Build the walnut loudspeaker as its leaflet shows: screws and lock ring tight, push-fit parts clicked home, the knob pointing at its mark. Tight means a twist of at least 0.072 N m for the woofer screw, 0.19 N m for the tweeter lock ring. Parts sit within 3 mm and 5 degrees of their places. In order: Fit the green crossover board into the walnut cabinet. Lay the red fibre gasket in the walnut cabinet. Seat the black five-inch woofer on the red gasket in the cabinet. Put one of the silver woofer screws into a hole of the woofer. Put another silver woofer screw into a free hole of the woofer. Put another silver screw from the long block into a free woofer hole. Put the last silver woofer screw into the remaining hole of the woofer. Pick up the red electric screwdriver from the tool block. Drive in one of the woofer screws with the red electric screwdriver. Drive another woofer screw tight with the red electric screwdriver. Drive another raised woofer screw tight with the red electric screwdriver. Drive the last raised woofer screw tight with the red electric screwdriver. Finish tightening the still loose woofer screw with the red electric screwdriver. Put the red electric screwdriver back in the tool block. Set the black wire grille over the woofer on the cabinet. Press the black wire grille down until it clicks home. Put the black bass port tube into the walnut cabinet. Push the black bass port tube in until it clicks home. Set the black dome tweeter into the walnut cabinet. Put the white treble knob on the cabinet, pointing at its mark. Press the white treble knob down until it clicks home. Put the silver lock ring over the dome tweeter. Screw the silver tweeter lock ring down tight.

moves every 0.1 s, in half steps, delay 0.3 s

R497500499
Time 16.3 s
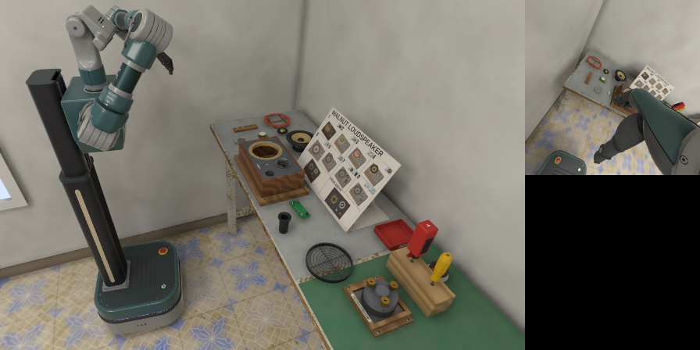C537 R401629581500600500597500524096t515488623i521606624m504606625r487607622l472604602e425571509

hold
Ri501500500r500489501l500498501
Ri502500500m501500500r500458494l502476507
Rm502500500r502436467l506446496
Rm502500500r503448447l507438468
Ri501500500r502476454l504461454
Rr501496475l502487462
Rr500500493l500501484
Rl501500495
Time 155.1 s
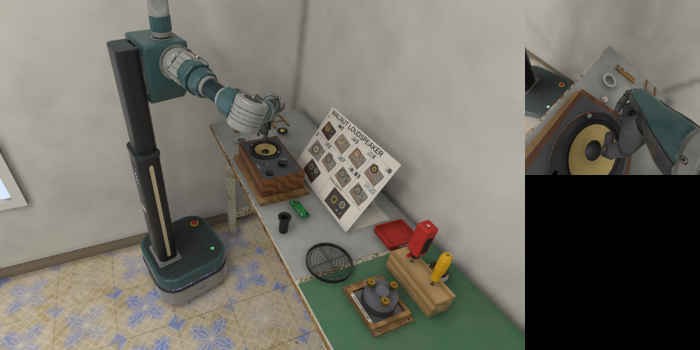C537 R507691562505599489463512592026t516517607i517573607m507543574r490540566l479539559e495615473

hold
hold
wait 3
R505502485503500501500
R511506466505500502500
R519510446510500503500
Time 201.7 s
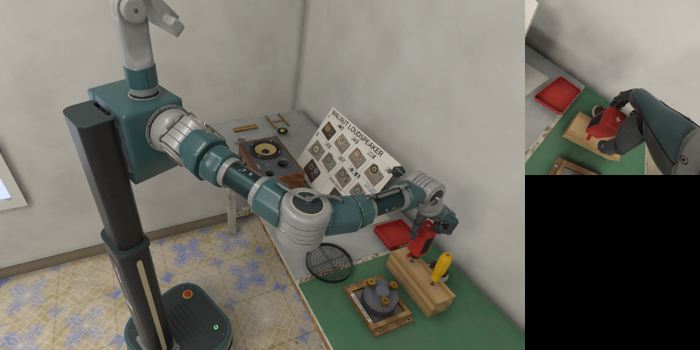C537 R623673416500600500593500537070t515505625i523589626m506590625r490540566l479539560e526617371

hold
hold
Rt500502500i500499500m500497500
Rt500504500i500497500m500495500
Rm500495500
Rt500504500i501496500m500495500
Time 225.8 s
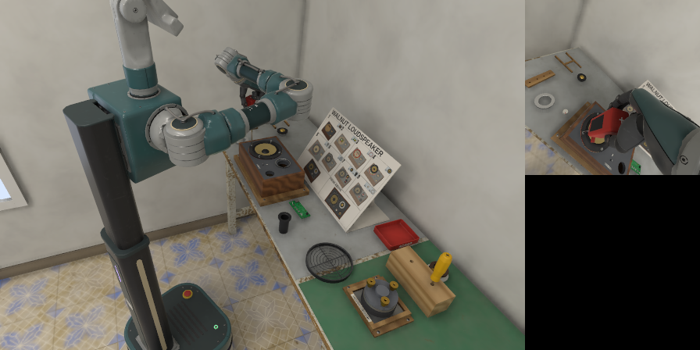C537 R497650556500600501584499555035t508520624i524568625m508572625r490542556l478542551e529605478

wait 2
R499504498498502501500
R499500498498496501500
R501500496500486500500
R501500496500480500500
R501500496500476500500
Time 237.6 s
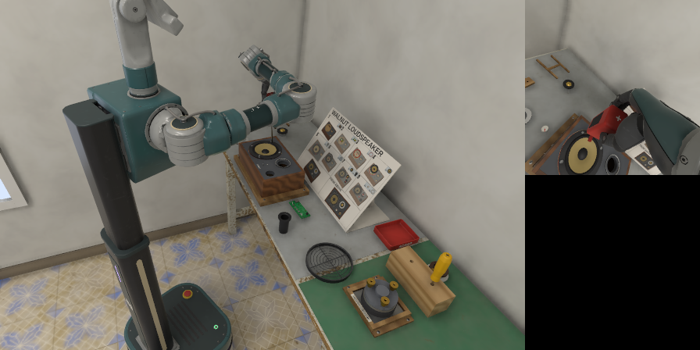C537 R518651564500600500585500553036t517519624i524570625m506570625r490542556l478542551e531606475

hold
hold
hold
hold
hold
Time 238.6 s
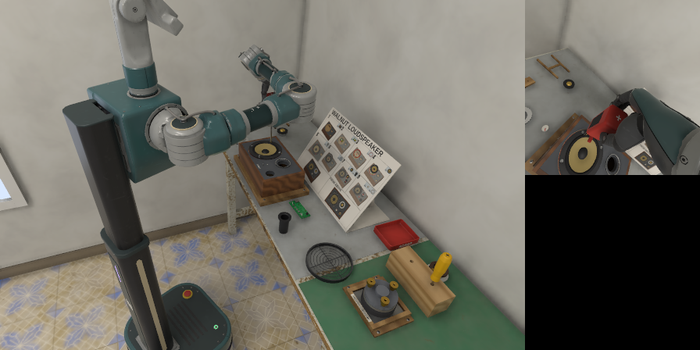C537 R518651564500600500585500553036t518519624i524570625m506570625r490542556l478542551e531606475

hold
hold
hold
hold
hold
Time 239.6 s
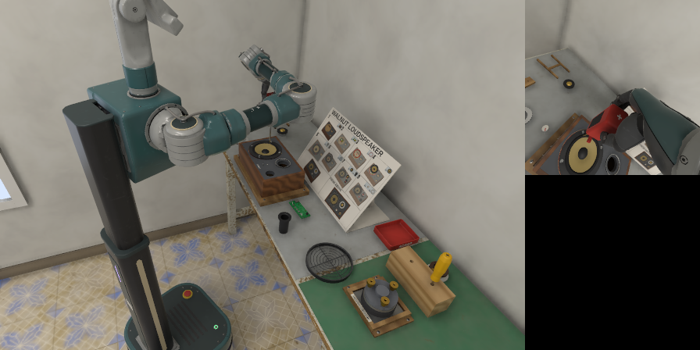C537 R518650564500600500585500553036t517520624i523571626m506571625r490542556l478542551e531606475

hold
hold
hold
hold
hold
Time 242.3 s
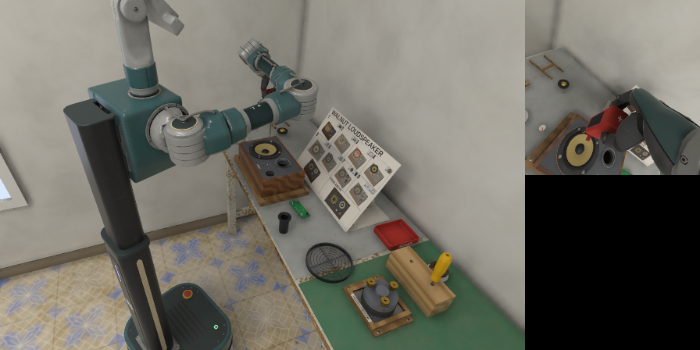C537 R518645560500600500588500548036t517520624i524571625m507571626r490542556l478542551e532603474

R508504516
R503512509500496500500
R499510503
hold
R497498499500500500500
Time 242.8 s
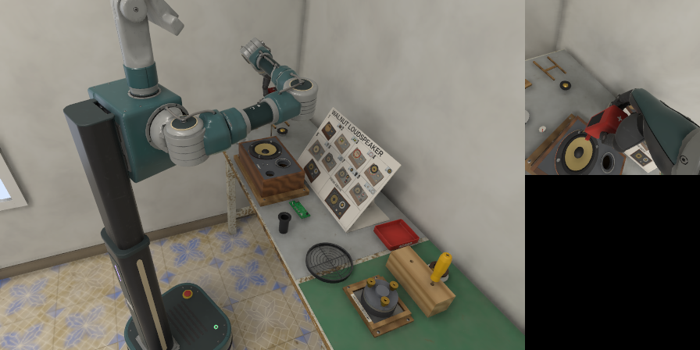C537 R519645563500600500586500552036t518520624i524571625m507571626r490542556l478542551e531603474

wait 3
Rt501531491
hold
hold
R496504499
R495510498
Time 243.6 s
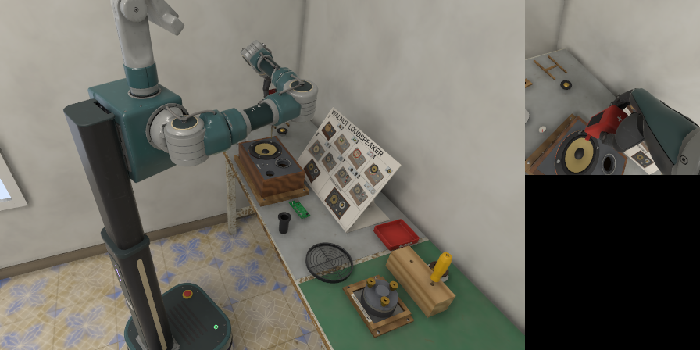C537 R520647563500600499585501552036t518520624i524571625m507571626r490542556l478542551e531604474

R495512498e500502500
R496510499
R496508499
R496508499
R497510499
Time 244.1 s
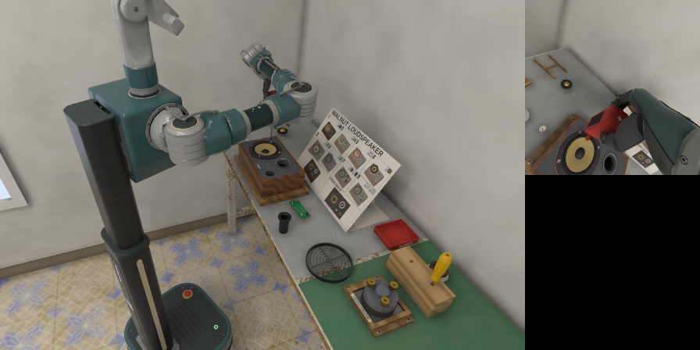C537 R519649563500600499585501552036t518520624i524571625m507571626r490542556l478542551e532605474

R497510499
hold
R496510501
hold
hold
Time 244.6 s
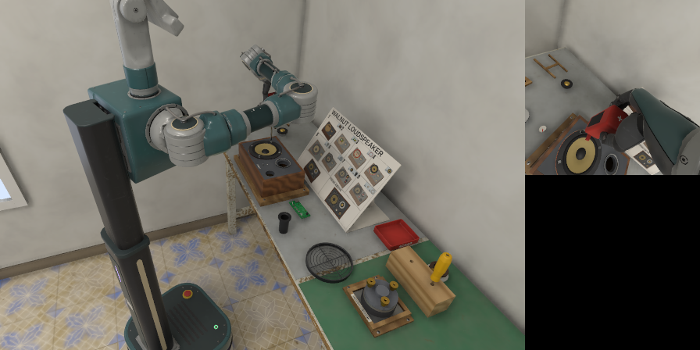C537 R519650563500600500585500552036t518520624i524571625m507571625r490542556l478542551e532606474

R497510499m498483493
hold
hold
Rt508531491
hold
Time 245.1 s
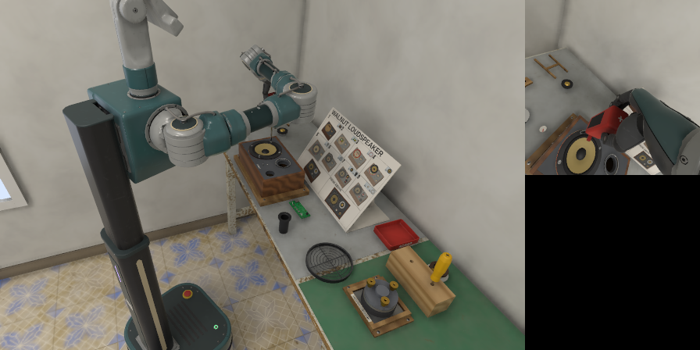C537 R519650563500600500585500552036t515520624i524570625m507571625r490542556l478542551e532606474

Rt515532491i498488497
R501510496t518532491i498489497m498481493
Rt523533490
hold
Rt525534490
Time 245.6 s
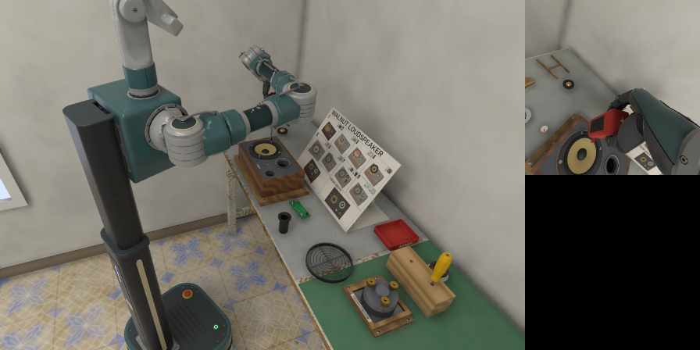C537 R519650564500600500584500554035t504520623i524566625m508573625r490542556l478542551e532606474

hold
hold
hold
R499506496498502501500
R499502496498498501500
R499502496498490501500i497489497m497480492
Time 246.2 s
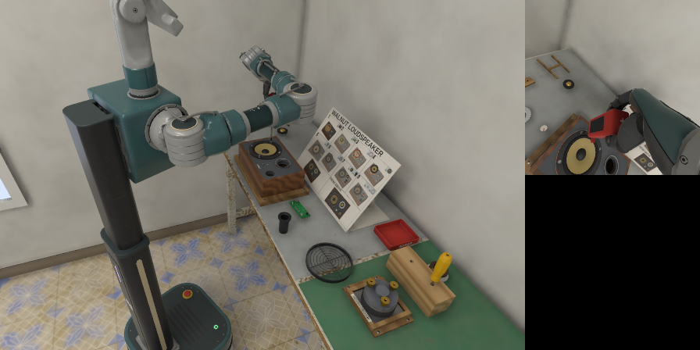C537 R519650563500600500584500554035t506519623i524566625m508572625r490542556l478542551e532606474

R497502497500482500500
R497502497500476500500
R497502497500474500500
R495502498500474500500
R496502499500476500500t517534489i497486496m498482493e510502481
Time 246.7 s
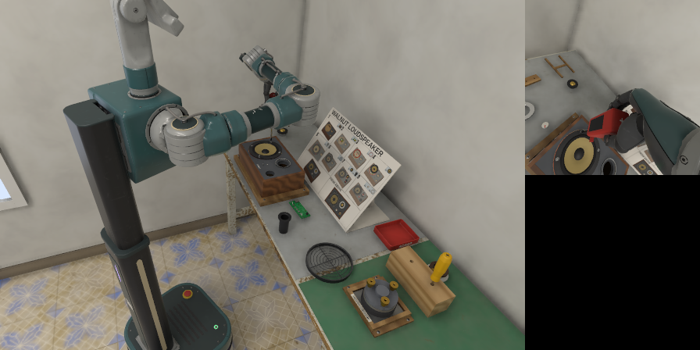C537 R519650563500600500578500563036t509519624i524568625m508572625r490542556l478542551e534607471

R496502499500486500500
hold
Rm499484494
hold
hold
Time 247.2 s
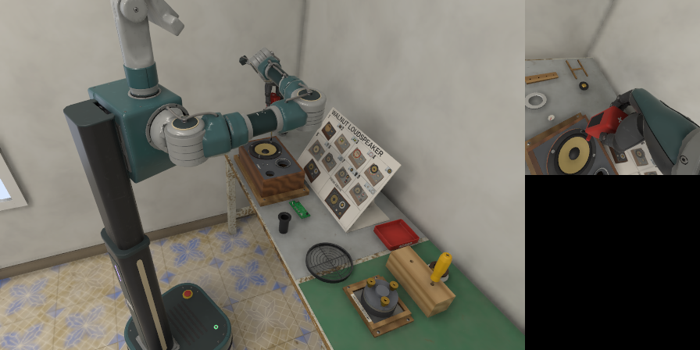C537 R519650562500600500561500579036t518519625i523569625m506570625r490542556l478542551e536607466

R496490499
R496478499
R496468501
R496458499
R496458499504502499500t500532490i500485496m500485495
hold
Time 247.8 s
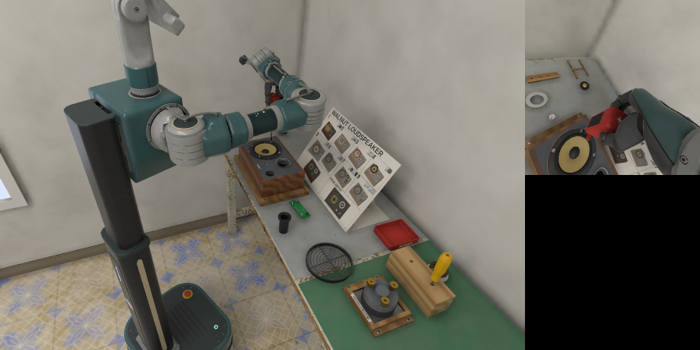C537 R519650562500600499561501579036t518519625i522570625m505570625r490542556l478542551e536607466

hold
hold
hold
R498504501498502501500
hold
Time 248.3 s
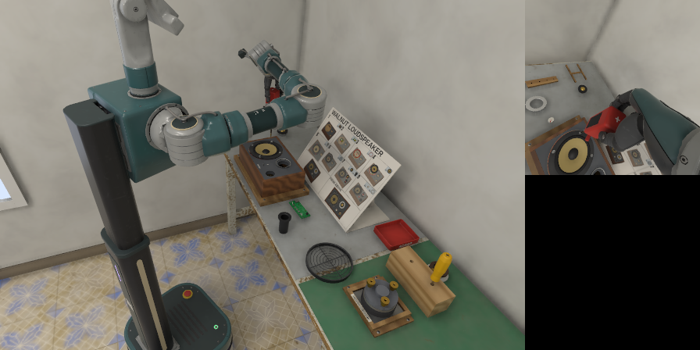C537 R519644562500600501561499579036t520519625i524570626m506571626r490542556l478542551e536604466

hold
Rt500532490
hold
hold
R491496482500506500500
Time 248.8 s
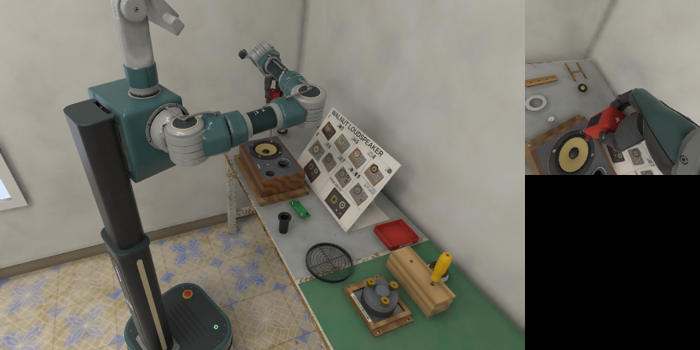C537 R519645562500600500562500578036t520519625i524570626m506571626r490542556l478542551e536605467

R481494460500514500500
R475492441500522500500e510490480
R470492434498526501500t501532490i498484495e508484480
R469492430498528501500
R469490430498528501500
R471490430498526501500
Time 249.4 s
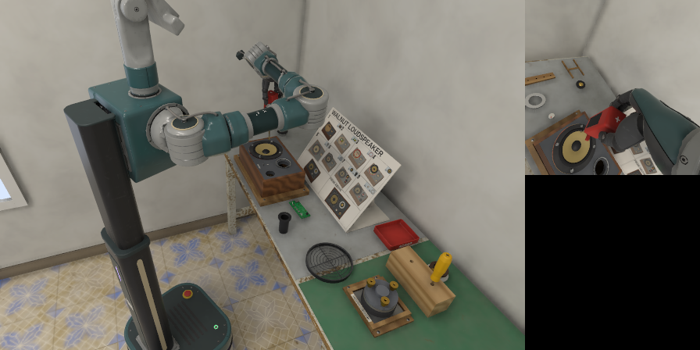C537 R516644556500600500569500573036t520519625i524570626m506571626r490542556l478542551e538604464

R472492434496524501500
R477502449496520501500
R485512469498514501500
R491512486
hold
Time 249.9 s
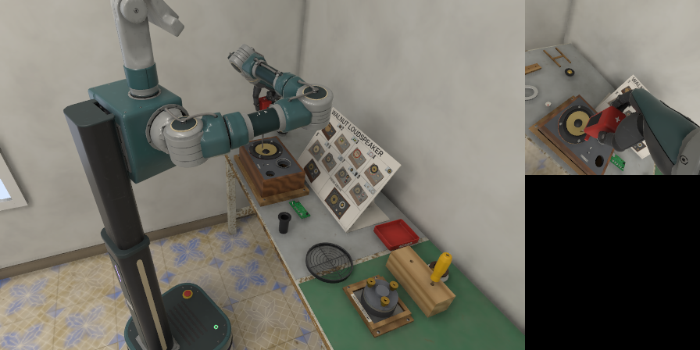C537 R510643538499600500583501555036t521519625i523570625m506571626r490542556l478542551e539602459

hold
hold
hold
Rt501532490
hold
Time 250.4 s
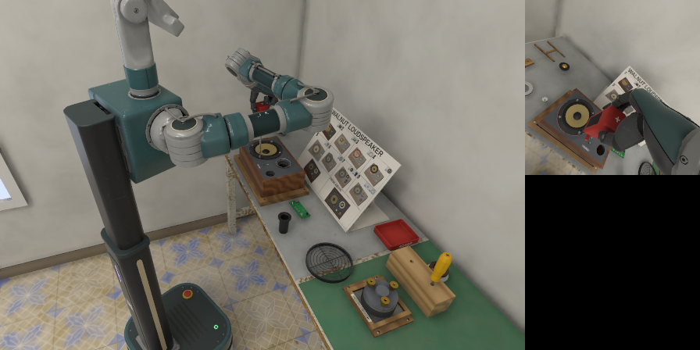C537 R508645534499600499587502550036t521519625i523570625m506571626r490542556l478542551e540603459

hold
hold
R496504499
R496510499
R497512499
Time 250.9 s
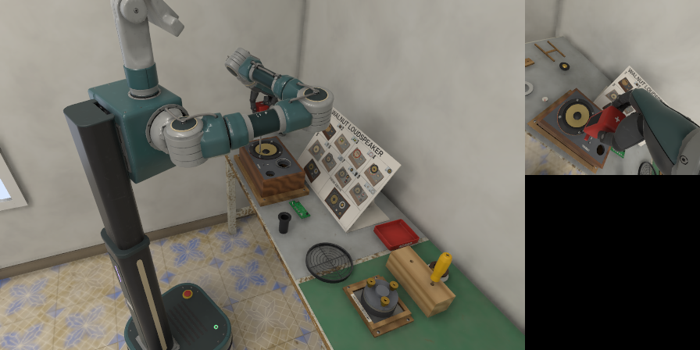C537 R508645534499600499587502550036t522519625i523570625m506570626r490542556l478542551e540603459

R497508499
R497508499
R496508499
R496508501
R496510501
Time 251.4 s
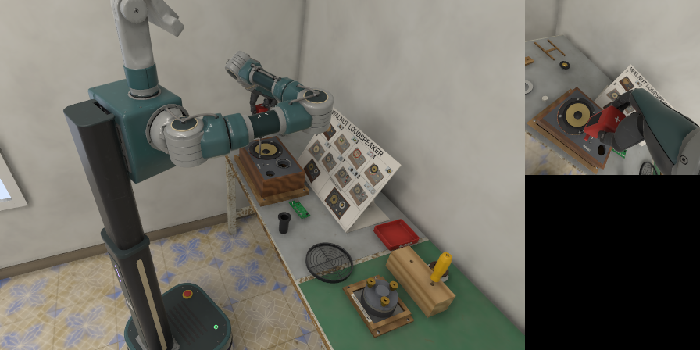C537 R508647534499600499587502550036t522519625i523570625m506570626r490542556l478542551e540604459

hold
R497510499
hold
R497510499
hold
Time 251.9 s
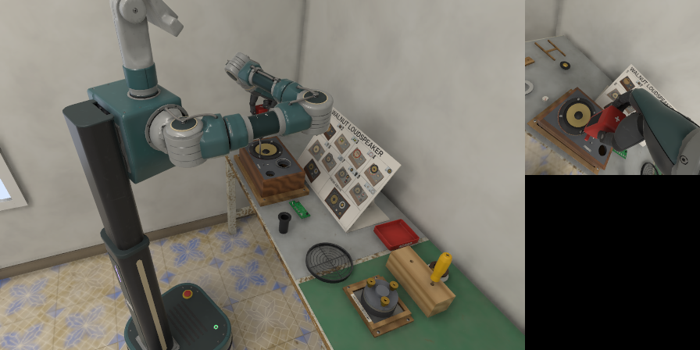C537 R508648534499600500587501550036t523519625i523570625m506570625r490542556l478542551e540605459

hold
hold
hold
hold
R497510499
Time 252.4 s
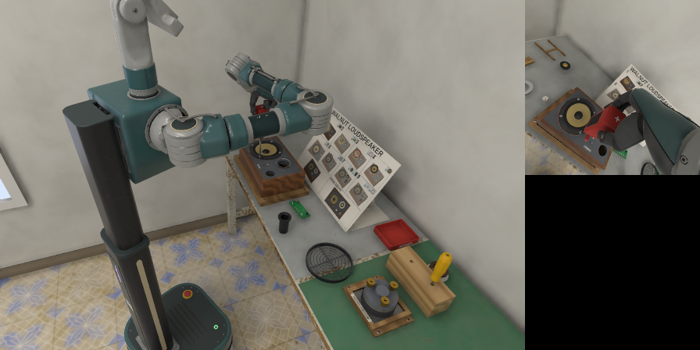C537 R508648534499600500587501550036t523519625i523570625m506570625r490542556l478542551e540605459

hold
hold
hold
Rt498532491i499485496
hold
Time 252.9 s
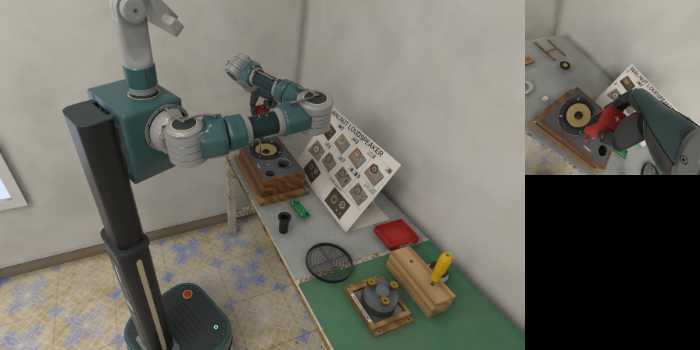C537 R508649534499600500587501550036t523519625i523570625m506570625r490542556l478542551e540605458

R495510498
Re500500500
hold
hold
R497510499
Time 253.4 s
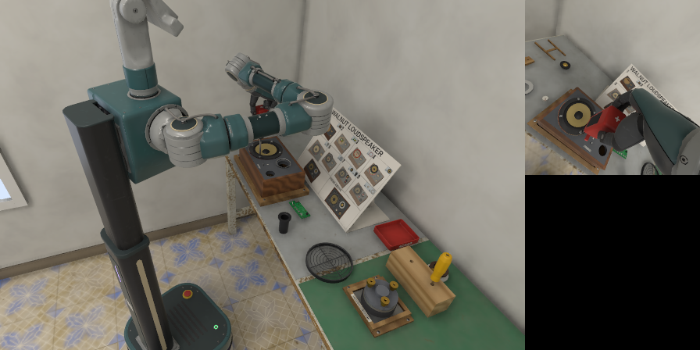C537 R508649534498600500587502550036t522519625i523570625m506570625r490542556l478542551e540605458

hold
hold
hold
R496510499
hold
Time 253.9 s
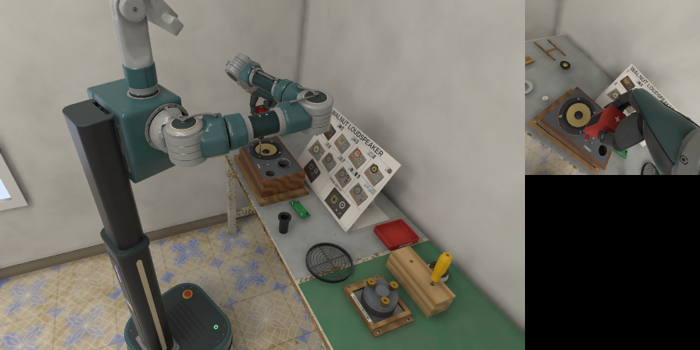C537 R508649534499600500587501550036t522519625i523570625m506570625r490542556l478542551e540605458

hold
hold
hold
R497510499
hold
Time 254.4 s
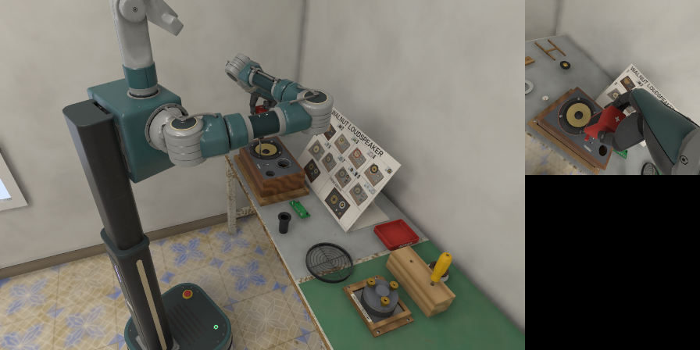C537 R508649534499600500587501550036t522519625i523570625m506570625r490542556l478542551e540605458

hold
hold
hold
Rt507532490m499482493
Rt511533490
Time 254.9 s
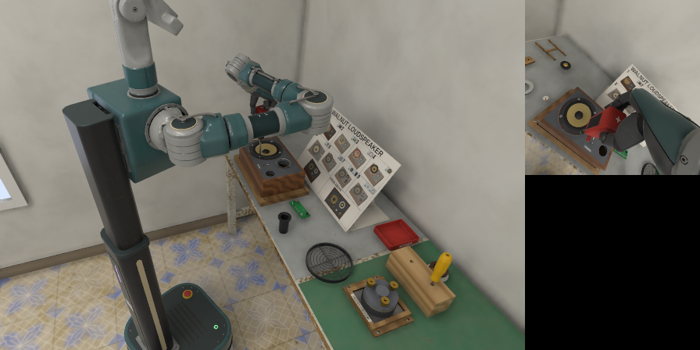C537 R508649534499600500586501550037t517519625i524570625m506572625r490542556l478542551e540605458

Rt515534490i498488497
Rt518534489i498490497
Rt521535489
hold
R499506496498502501500
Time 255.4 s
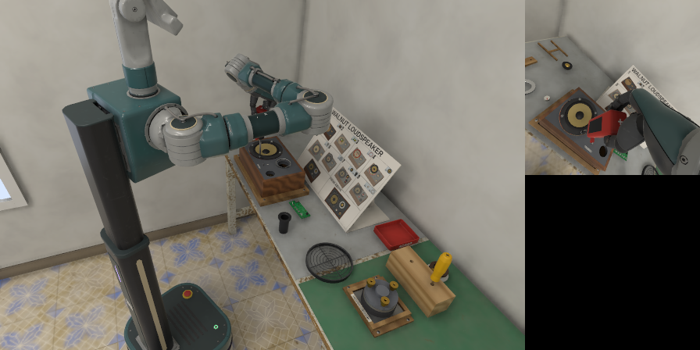C537 R507649534499600500585501552037t508518624i524567625m508573625r490542556l478542551e540605458

R499502496498496501500
R497500497500488500500t520535489i497488497m497480493
R495500498499478498500
R493500498501470497500
R493500498501466497500
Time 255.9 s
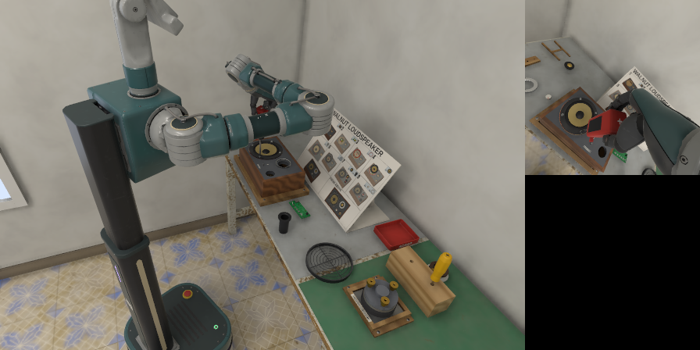C537 R508649534499600499583501556037t511518624i524568625m508573625r490542556l478542551e540605457

R494500500502474499500
Rt512533489i498485496m499483494
R494500502500500500500
hold
hold
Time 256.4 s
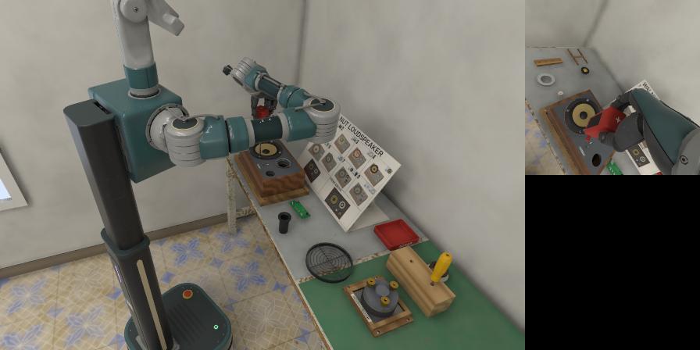C537 R507649534500600500565500576037t520519625i522569625m505571625r490542556l478542551e543606451

R496488499e498486501
R496478499
R496466499
R496458499
R496460499t497532490i500484495m501484494
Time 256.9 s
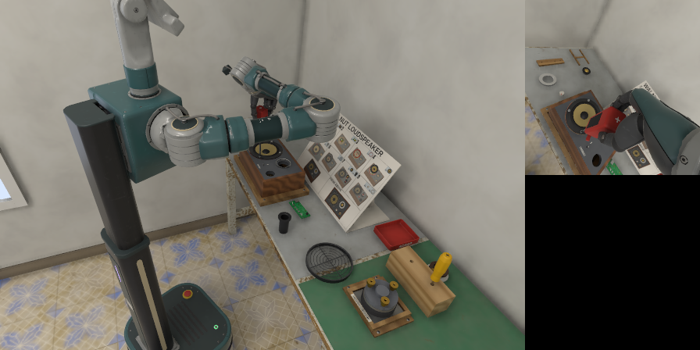C537 R507649534500600500565500576037t521519625i522570626m505571625r490542556l478542551e543605450

hold
hold
hold
hold
Rt499532490i499485496
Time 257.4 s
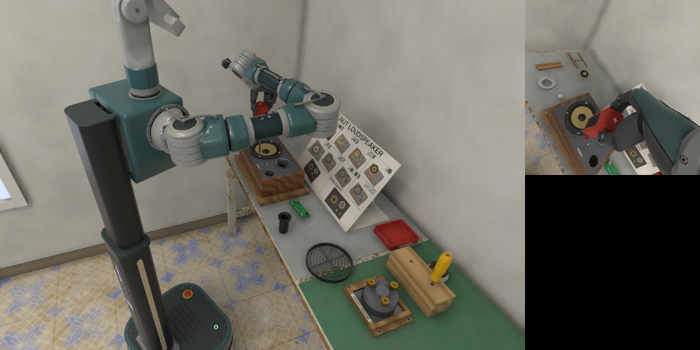C537 R507643534501600501566499575037t521519625i523570626m506572626r490542556l478542551e542602450

hold
hold
Rt500532490i498485496
hold
R508496504500506500500
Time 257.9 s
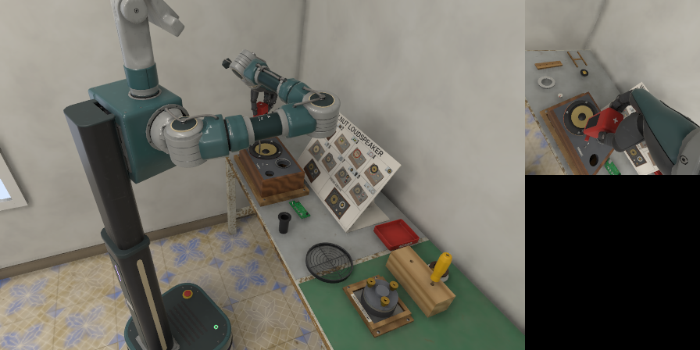C537 R507643534500600500566500575037t521519625i524570626m506572626r490542556l478542551e542602451

R526494512498516501500
R545492518498526501500t501532490
R557490524498534501500
R563488527498536501500
R563488527499538503500
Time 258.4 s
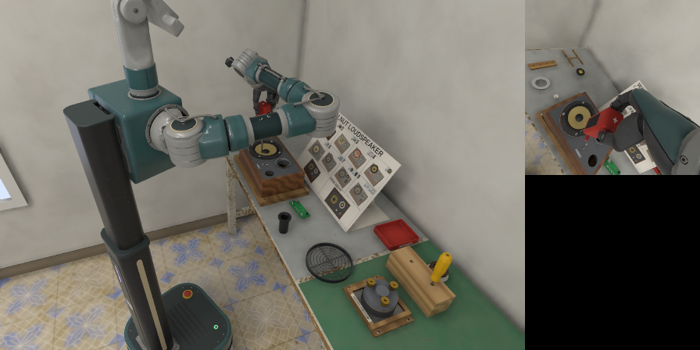C537 R511643535500600499571501570037t522519625i523570626m506572626r490542556l478542551e542602451

R552496522500532500500e495494515
R537508514500522500500
R518510508500512500500
R505506502500506500500
hold
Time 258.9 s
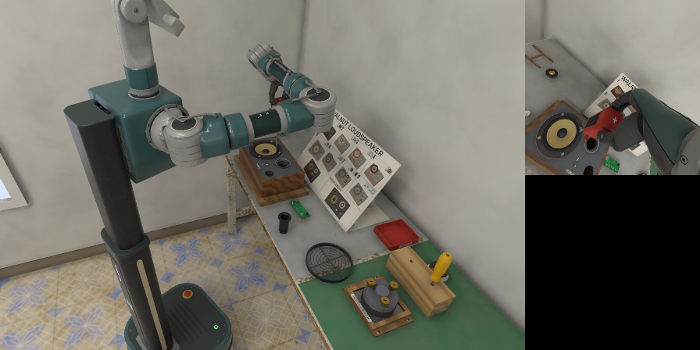C537 R526642541498600499589502546037t524519624i523570626m506571626r490542556l478542551e541601455

hold
hold
hold
hold
hold
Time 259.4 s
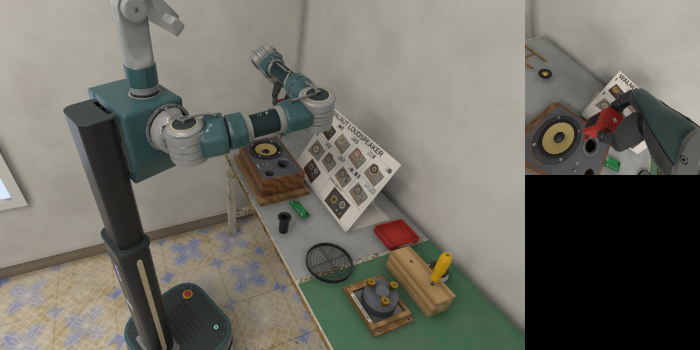C537 R528643542498600499590503543037t524519624i523570626m506571626r490542556l478542551e540602456

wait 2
R498504501
R499510503
hold
R498502501
R498502501
R496506499
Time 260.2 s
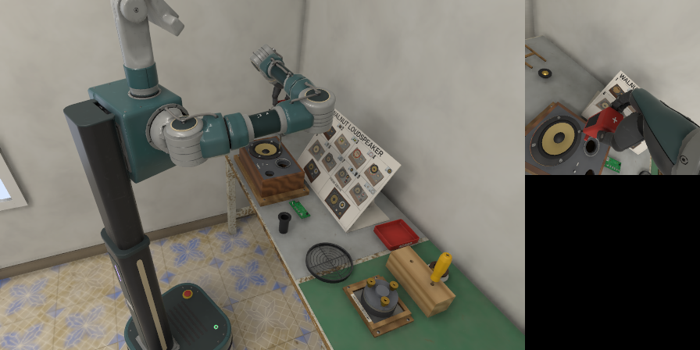C537 R528645542498600499590503543037t524519624i523570626m506571626r490542556l478542551e541602456

R496508499
R496508499t500532490
R498508501
R497512499
hold
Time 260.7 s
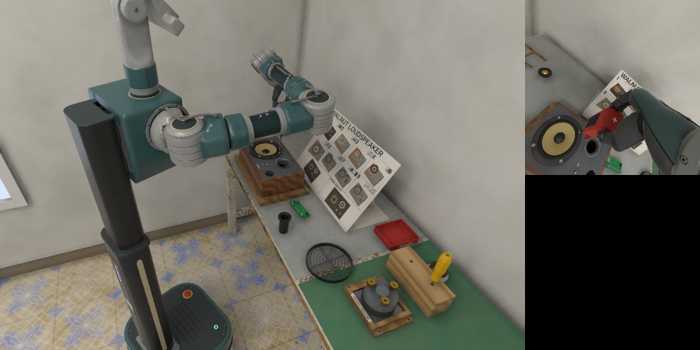C537 R528647542498600499590503543037t524519624i523570626m506571625r490542556l478542551e541603456

hold
hold
hold
R496510499
hold
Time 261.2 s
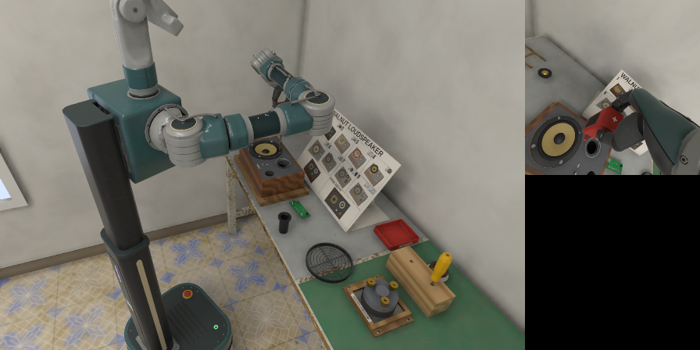C537 R528647542498600499590502543036t526519624i523570626m506570625r490542556l478542551e541604456

hold
hold
hold
hold
R497510499
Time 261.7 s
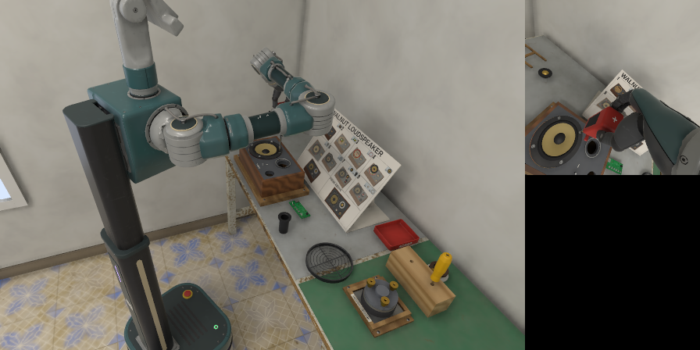C537 R528647542498600499590502543036t525519624i523570626m506571625r490542556l478542551e541604456

hold
Rt509533490i498486496m498481494
R497512497
Rt513533490
Rt514534489
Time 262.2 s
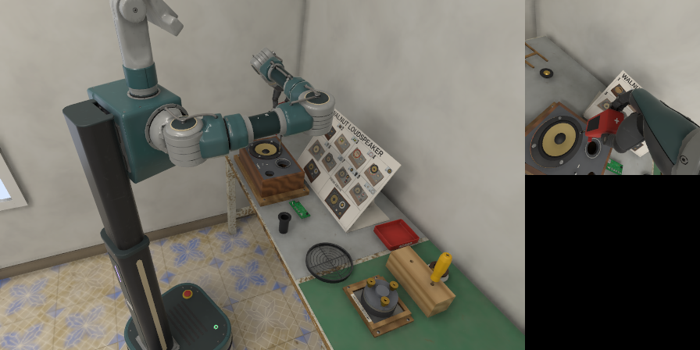C537 R528647543498600499590502544038t515519624i524569625m507574626r490542556l478542551e541604456

hold
Rt515534489
hold
R499508498498504501500
R499502498498500501500
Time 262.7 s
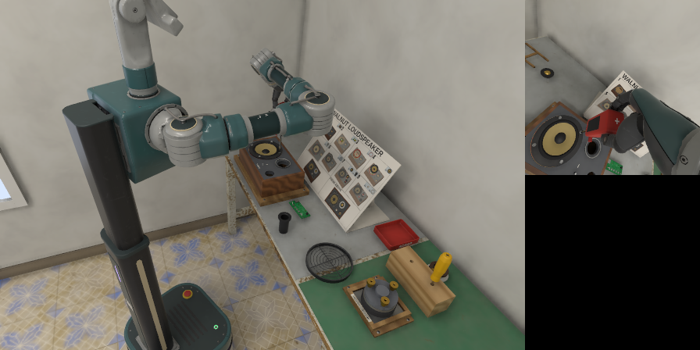C537 R528647542498600499589502545038t515518624i524569625m507574626r490542556l478542551e541604456

R499500498498490501500
R498500501500478500500
R498500501500470500500
R496500501500466500500e508500474
R497500503500472500500t510534489i498486496m499483494
hold
